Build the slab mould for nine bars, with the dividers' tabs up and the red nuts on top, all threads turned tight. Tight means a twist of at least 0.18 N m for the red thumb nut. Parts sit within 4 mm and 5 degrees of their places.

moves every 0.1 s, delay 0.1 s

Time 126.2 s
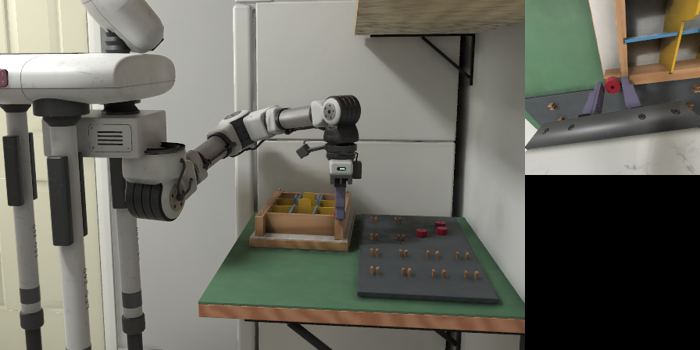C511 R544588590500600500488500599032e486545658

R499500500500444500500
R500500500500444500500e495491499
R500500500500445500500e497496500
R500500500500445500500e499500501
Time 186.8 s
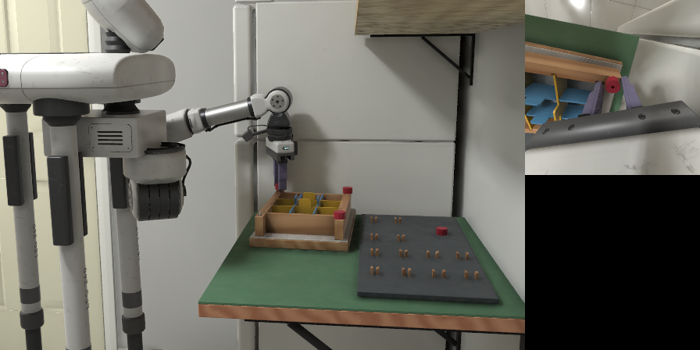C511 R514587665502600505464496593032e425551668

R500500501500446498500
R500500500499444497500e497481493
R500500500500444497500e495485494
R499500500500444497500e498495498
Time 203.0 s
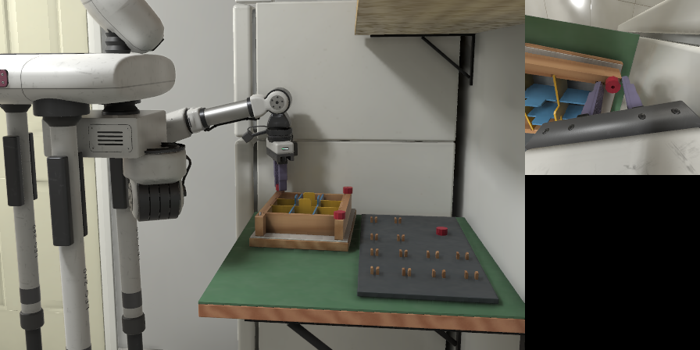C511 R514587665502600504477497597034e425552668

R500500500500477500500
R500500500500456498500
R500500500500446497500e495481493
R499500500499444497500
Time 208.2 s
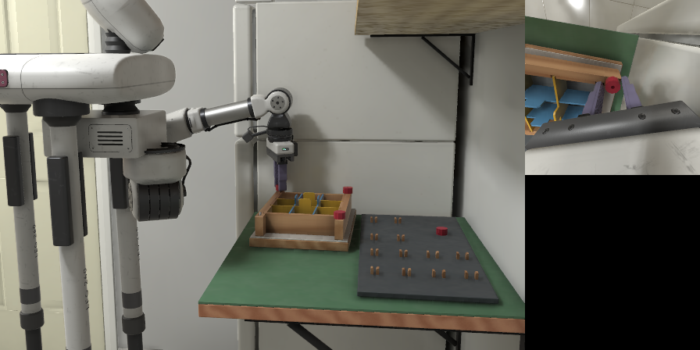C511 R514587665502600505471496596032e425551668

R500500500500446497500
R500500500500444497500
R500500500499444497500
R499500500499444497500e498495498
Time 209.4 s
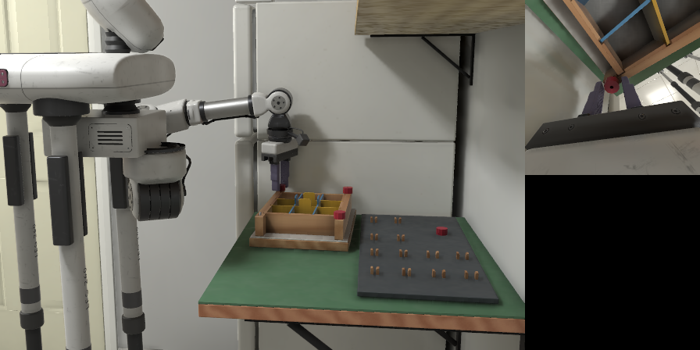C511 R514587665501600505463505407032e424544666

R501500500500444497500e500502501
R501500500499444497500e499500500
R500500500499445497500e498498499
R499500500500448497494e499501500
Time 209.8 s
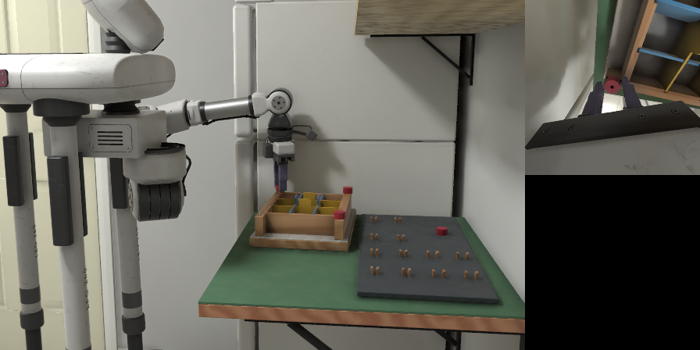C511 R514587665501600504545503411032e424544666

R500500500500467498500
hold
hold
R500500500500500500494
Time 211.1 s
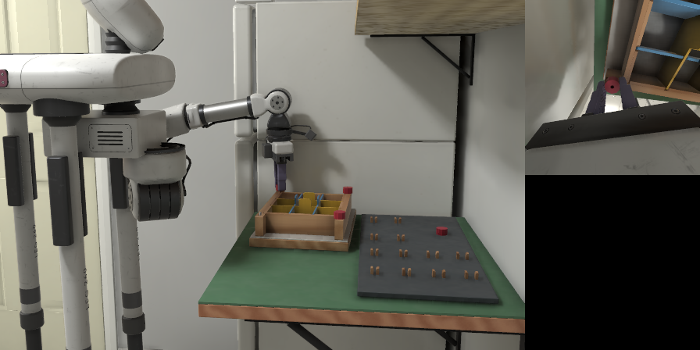C511 R514587665503600503511503401024e424548667

R500500500502556504500
R500500500502556503500e501499500
R500500499502556503500
R500500499502556503500e500497499
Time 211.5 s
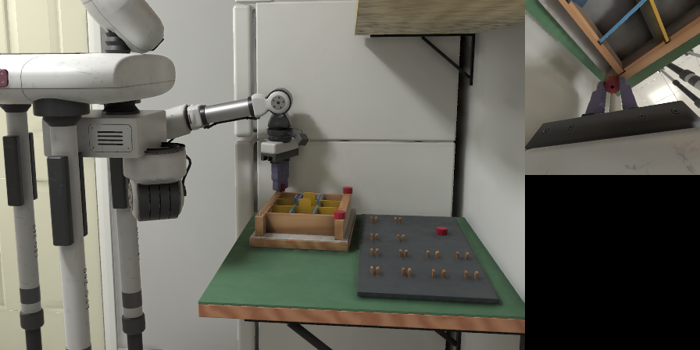C511 R514587665502600504433504426024e424548667

R500500499501556503500e499495498
R500500499501556503500e500500500
R499500499501556504500e501496499
R499500499501556504500
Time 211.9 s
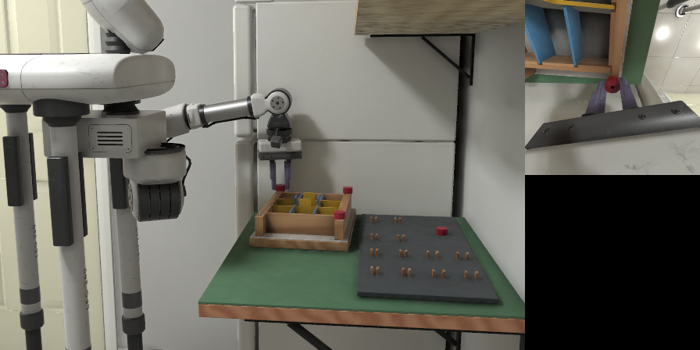C511 R514587665503600505401502511024e424548667

R499500499501556505500e503500501
R499500499501556505500e505497500
R499500499501556505500
R499500499502552505510
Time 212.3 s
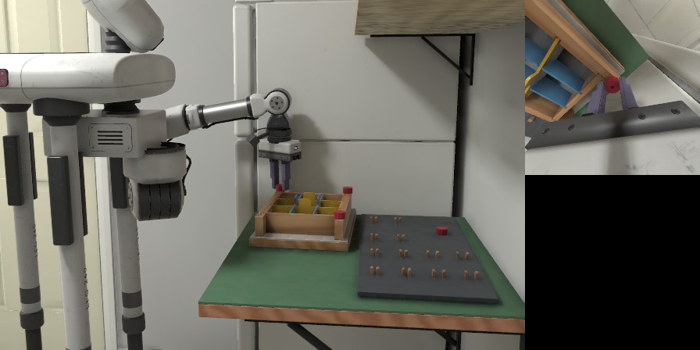C511 R514587665504600504441499581024e424550668

R499500500502533504508
hold
hold
R500500500501496501500
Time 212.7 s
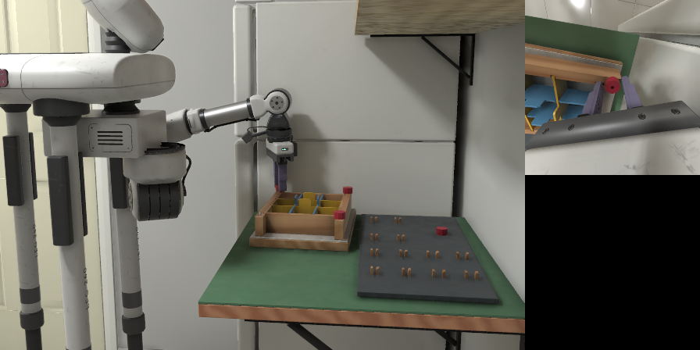C511 R514587665502600504477496597034e425552668

R500500500500477500500e500489497
R500500500500456498500
R500499500500446497500
R499499500499444497500
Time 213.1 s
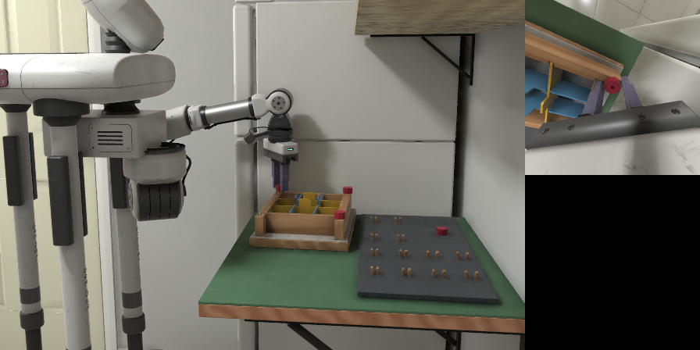C511 R514587665501600505438497578032e424547667

R500500500499444497500e497490496
R500500500500444497500e499495498
R500500500500445497500e500500500
R500500500499445497500e500502501
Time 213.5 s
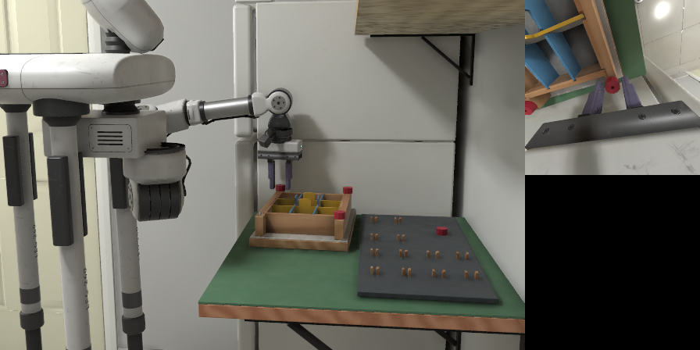C511 R514587665501600505401500516032e424544666

R500500500499444497500e500503501
R500500500500444497500e500503501
R500500500500444497500e500501500
R500500500500444497500e500500500
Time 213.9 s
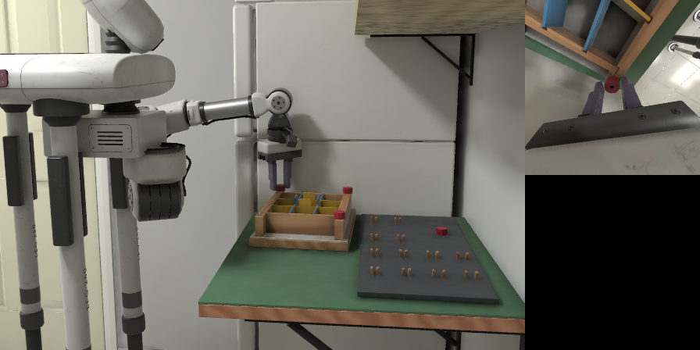C511 R514587665501600505429504430032e424545666

R500500500500444497500e499500500
R500500500499444497500e499500500
R500500500499444497500e500500500
R500500500500445497500e500500500
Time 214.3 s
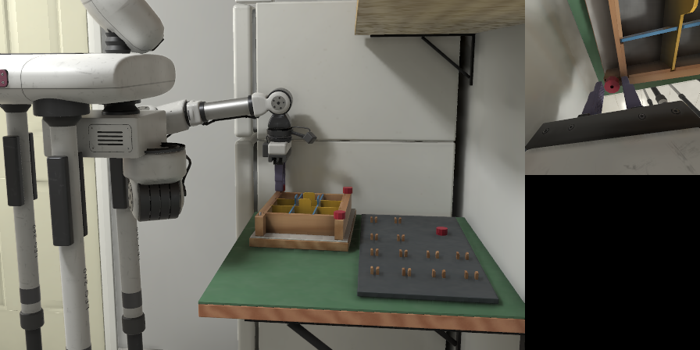C511 R514587665501600504505504400032e424545666

R501500500500445497500e500502501
R500500500500448497494
R500500500500467498500
R500500500500488499500
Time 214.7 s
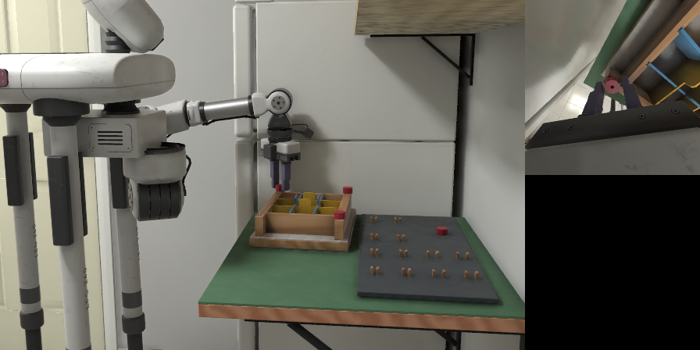C511 R514587665501600505573502431032e423543665

R500500500
R500500500500500500494
hold
hold
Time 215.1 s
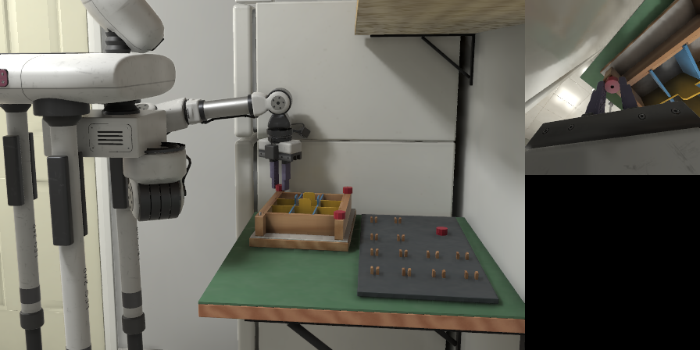C511 R514587665502600505576502435024e423543665

hold
R500500500500523502494
R500500500500547503500e504518507
R500500500501556504500
R500500500502556504500e503501501
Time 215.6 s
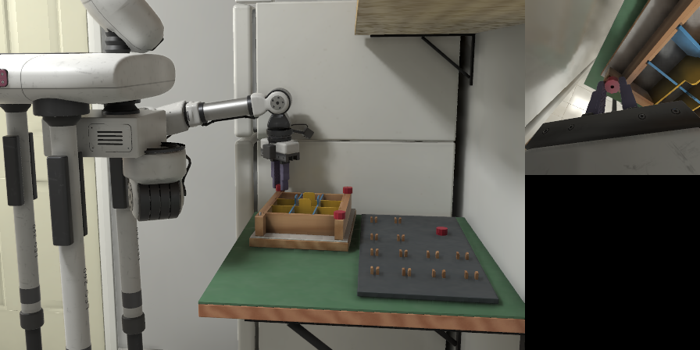C511 R514587665503600504540502409024e424549667

R500500500502556504500
R500500500502556504500e501493498
R500500500502556504500e501495499
R500500500502555503500e501496499
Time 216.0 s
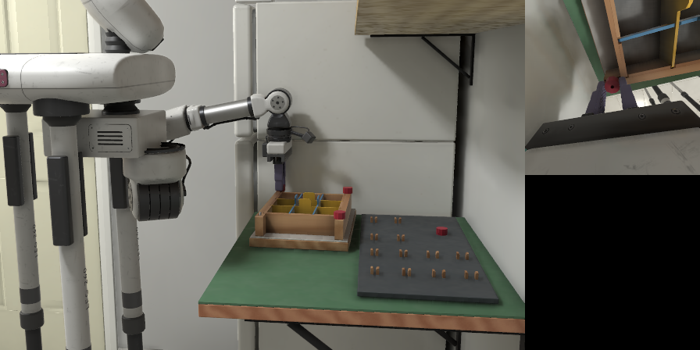C511 R514587665502600503469504405024e424549667

R500500500502556503500e500497499
R500500499502556503500
R500500499501556503500e499497499
R500500499501556503500
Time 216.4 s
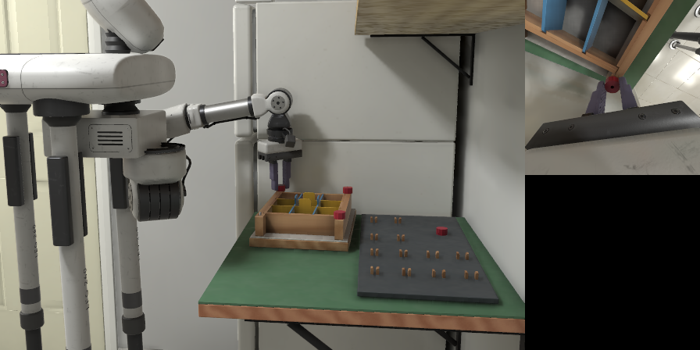C511 R514587665502600505405503469024e424548667

R500500499501556504500e501496499
R500500499501556505500e501495499
R499500499501556505500e502498500
R499500500501556505500e502498500
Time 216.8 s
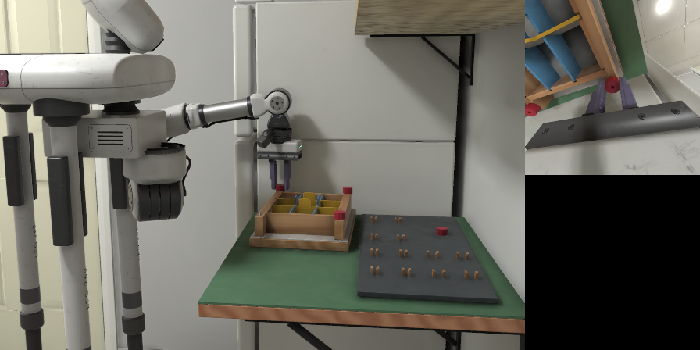C511 R514588665503600505413500550024e424548667

R499500500501556505500e504501501
R499500500502552505510
R499500500502533504508
hold
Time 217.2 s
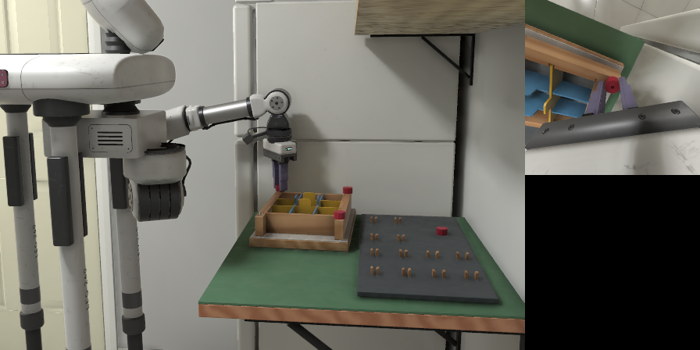C511 R514588665503600504473497596024e424551668

hold
R500500500501496501500
R500500500500477500500
R500500500500456498500
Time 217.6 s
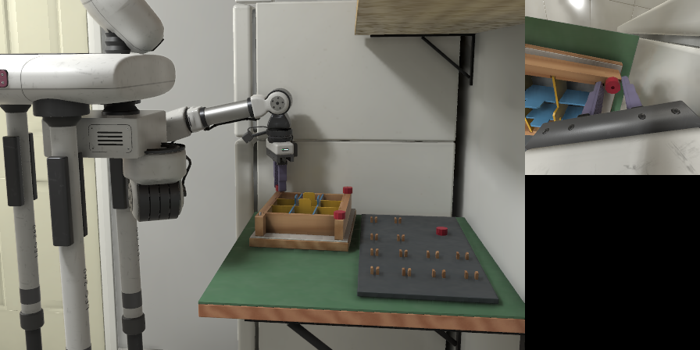C511 R514588665502600504471496596032e425550668

R500499500500446497500e496481493
R500500500500444497500e497486495
R500500500499444497500e499497499
R500500500499444497500e500499500
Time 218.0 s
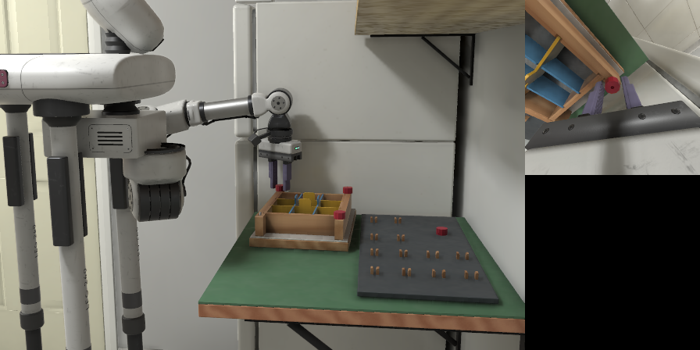C511 R514588665501600505411499546032e424545666

R500500500500444497500e500500500
R500500500500444497500e500503501
R500500500499445497500e500500500
R500500500499445497500e500500500
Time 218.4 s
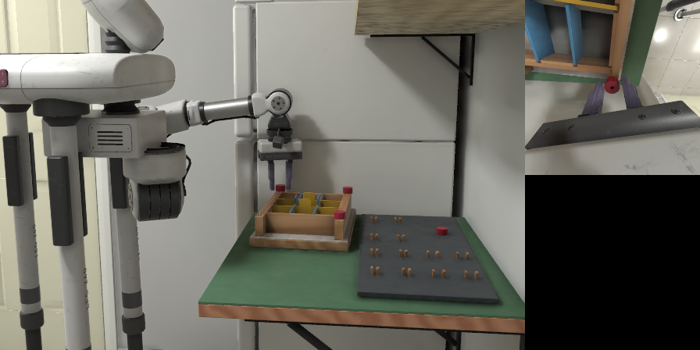C511 R514588665501600505406503465032e424545666

R500500500500444497500e500501500
R501500500500444497500e500501500
R500499500500444497500e499500500
R500500500500444497500e499500500
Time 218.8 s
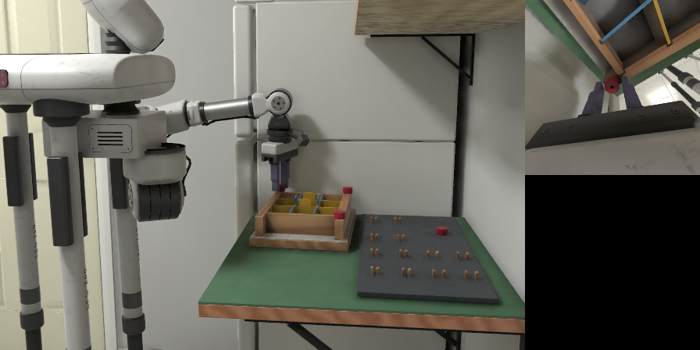C511 R514588665501600505454505412032e424545666

R500500500499444497500e501502501
R500500500499444497500e500499500
R500500500500444497500e499500500
R500500500500448497494e500501500
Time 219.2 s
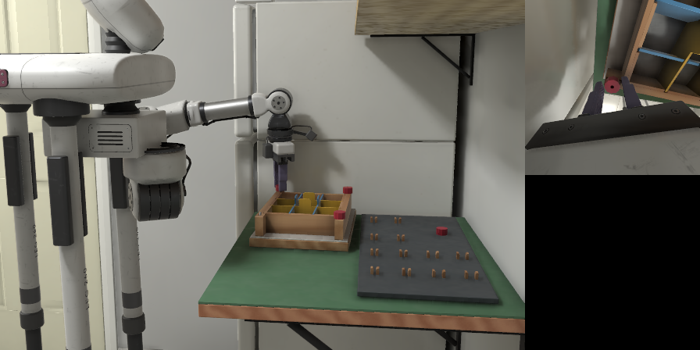C511 R514587665501600504545503411032e424545666

R500500500500468498500
R500500500
R500500500500498500494
hold
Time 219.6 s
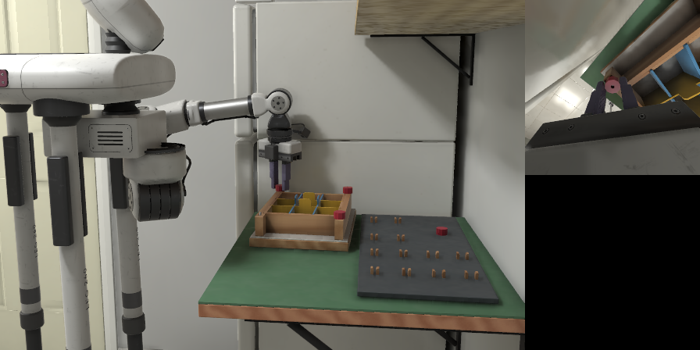C511 R514587665502600505575502434026e423545666

R500500500
hold
R500500500500501500494
hold
hold
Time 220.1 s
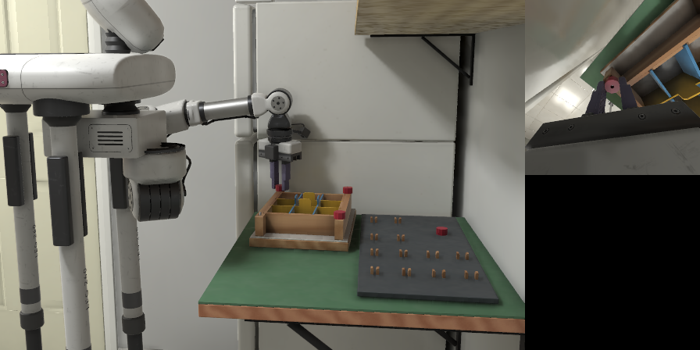C511 R514587665502600505575502434024e423545666

R500500500500522501500
R500500500500543503500
R500500500501552504500e503504502
R500500500502553504500
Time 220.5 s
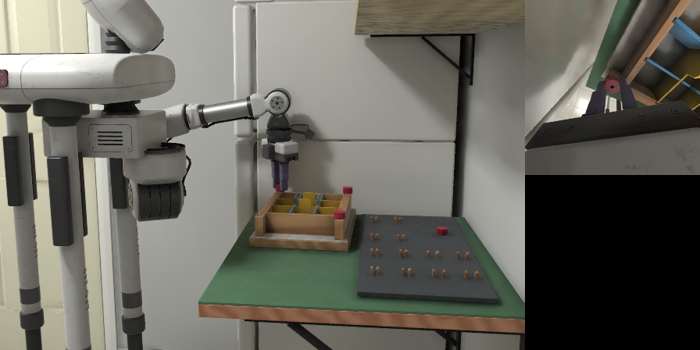C511 R514588665502600504543502410024e424548667

R500500500502552504500e503501501
R500500500502552504500e500492498
R500500500502553504500
R500500500502553503500e501498500
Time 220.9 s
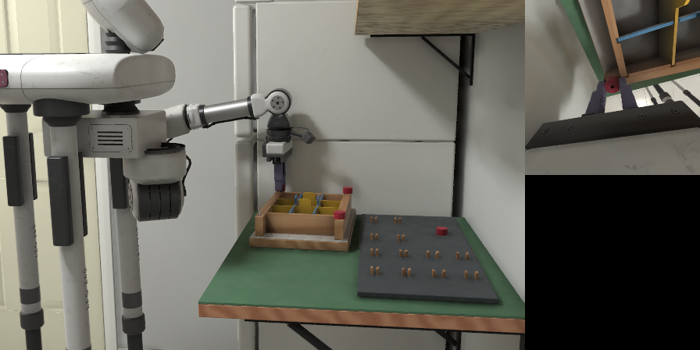C511 R514588665502600503457504410024e424549667

R500500500502553503500e500496499
R500500499502553503500e501499500
R500500499502553503500e500497499
R500500499501553503500
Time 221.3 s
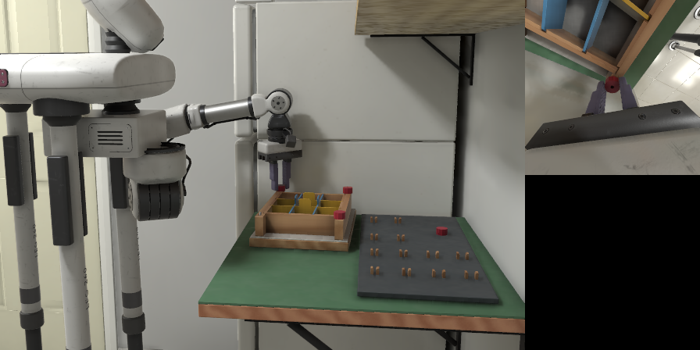C511 R514588665501600504410503457024e424548667

R500500499501554503500e500500500
R499500500501555503500e499495498
R500500500501555502500
R500500500500551503500e499498499
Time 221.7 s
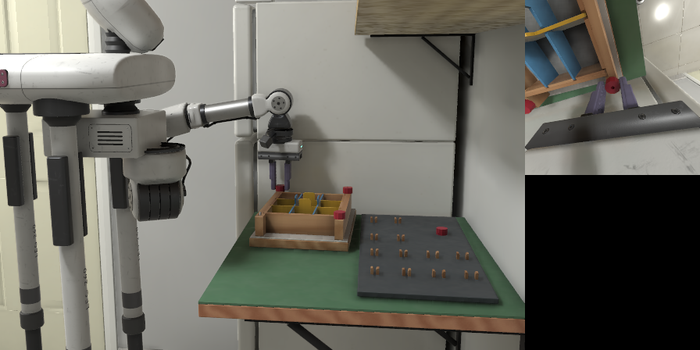C511 R514588665501600505406500534026e424547667

R500500500500532502500
R500500500500513501500e500494498
hold
R500500500500502501504
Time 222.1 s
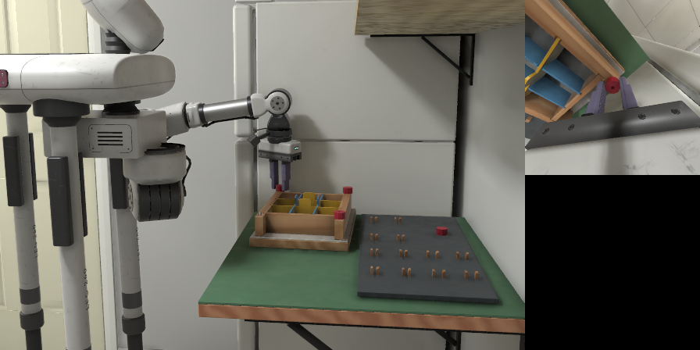C511 R514588665502600505425498566025e424546666

R500500500500501501514
hold
hold
hold
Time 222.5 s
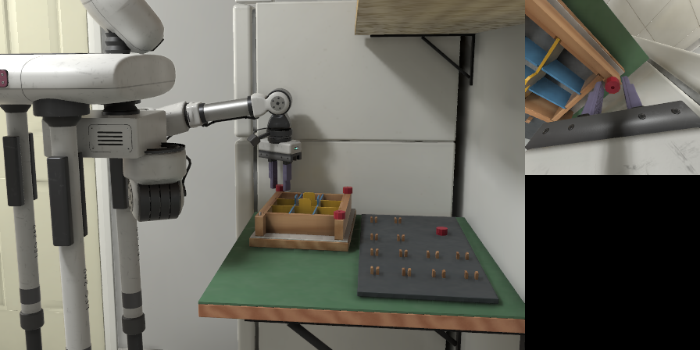C511 R514588665502600505425498566039e424546666

hold
hold
R502489499
R507480496
R522483486500498500500
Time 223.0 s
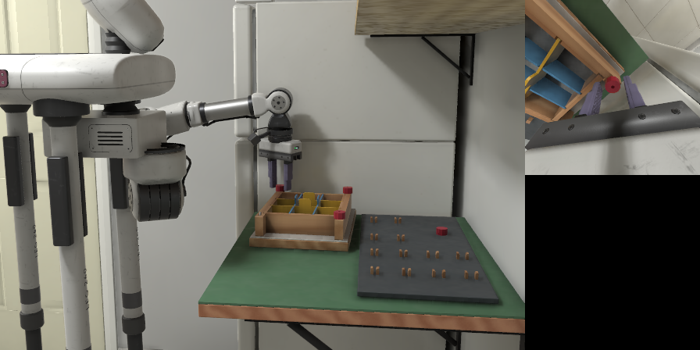C511 R514584665501600505425498566039e426544666

R538493477500495500500
R547501472499490500500
R551505470499486499500
R552506468499484499500e553489494
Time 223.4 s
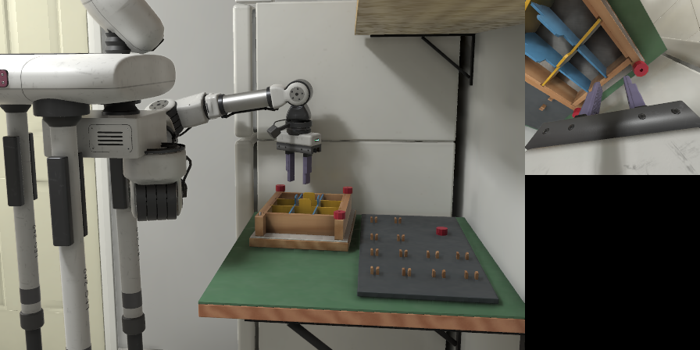C511 R531582655501600504418498558039e445540666

R553506468499484499500e556499494
R553506468499484499500e558509494
R553507468499484499500e557508489
R552507468499484499500
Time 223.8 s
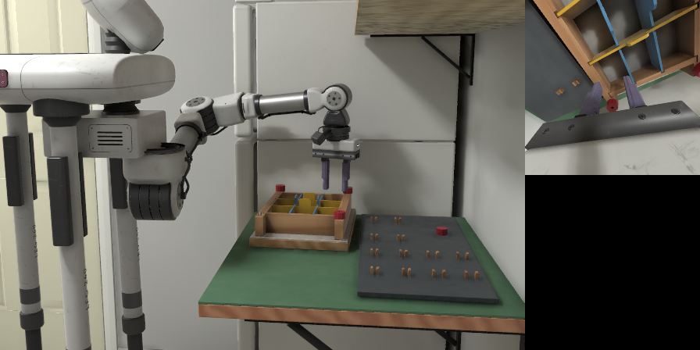C511 R554584641500600502407500537039e470540662

R552507468499484499500
R552507468499484499500
R553507468499484499500
R553507469499484499500
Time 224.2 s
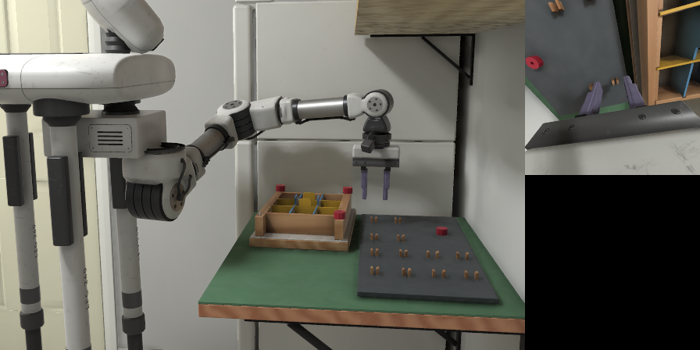C511 R576587626500600500401500513039e493542651

R552507469500484499500
R550509470500486499500
R547511472499490499500
R535515480500495500500
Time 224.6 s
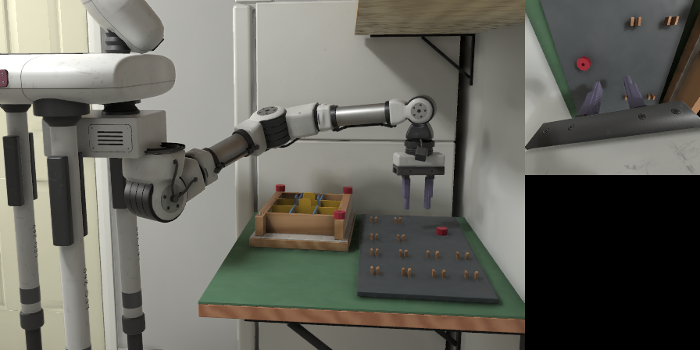C511 R596590614500600499400500493039e509544638

R521517488500498500500
R510512495
hold
hold
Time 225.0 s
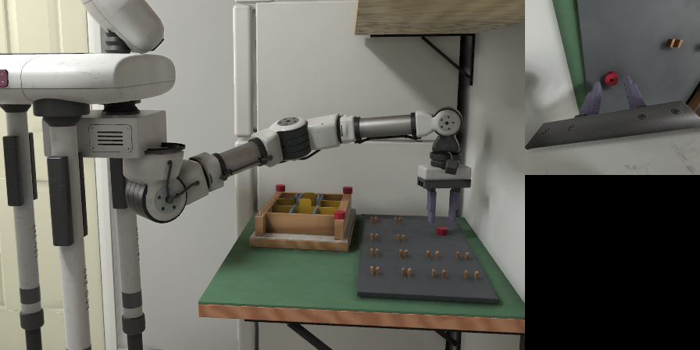C511 R607596608500600499401500488039e519549627

hold
R500508500500501499500
R500515500500502499500
R500515501
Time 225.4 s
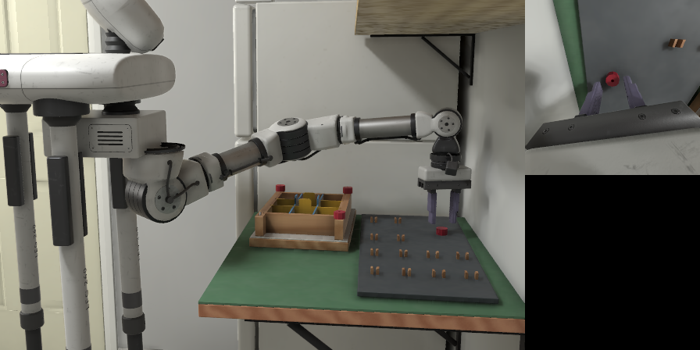C511 R607597608501600499401501489039e518550628

R501511500
R500506499
hold
hold
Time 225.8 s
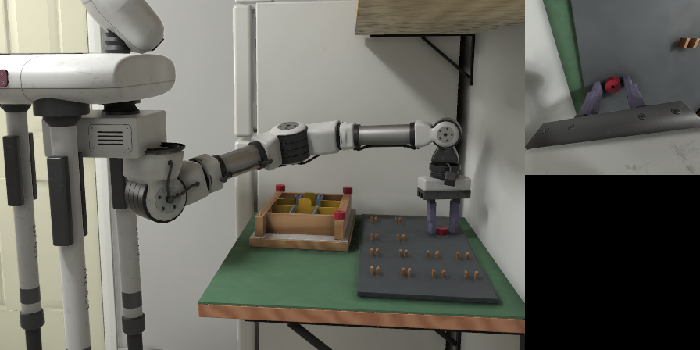C511 R607602608501600499401501490039e518552629

R500500500500500500461
hold
hold
hold
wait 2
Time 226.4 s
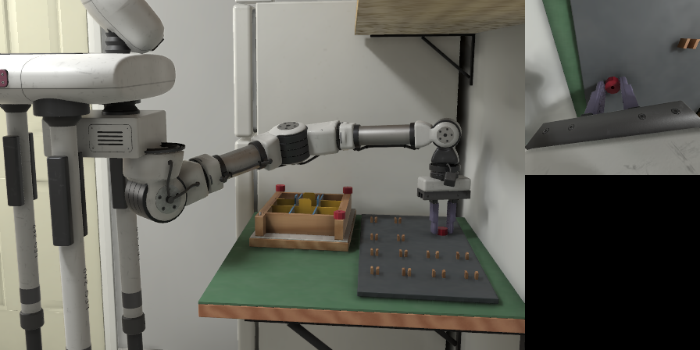C511 R607602608501600499401501490024e518552629

hold
hold
R499487500
R495474500500499500500
R481471499500494500500
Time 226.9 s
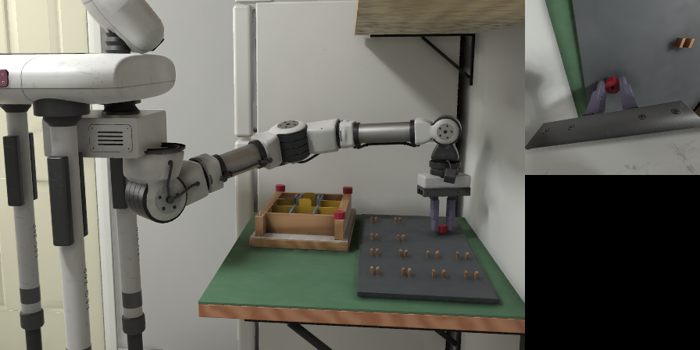C511 R606599608501600499401501490024e518551629

R466476497500486500500
R456483497500473500500
R451490496500461501500
R451494496499454501500e466488528
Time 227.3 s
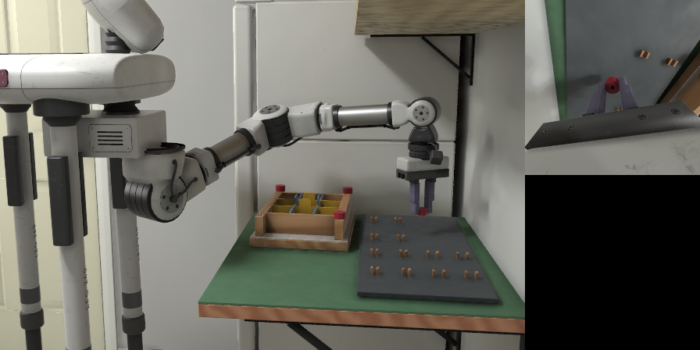C511 R589589606502600500411501454024e504540641

R453495496499451501500e470500528
R454495496499451501500e470498524
R454495496500451501500e470499522
R453495496500451500500e468496519
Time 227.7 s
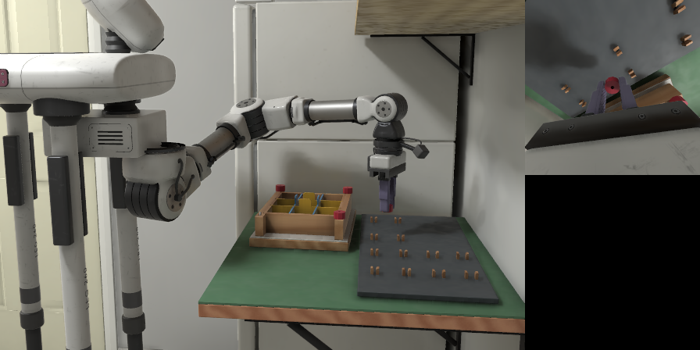C511 R568587605501600500464500407024e491539652

R454496496500451500500e469500518
R454496495499451501500e470500516
R454495495499451501500e471502515
R453495496500451501500e468497513
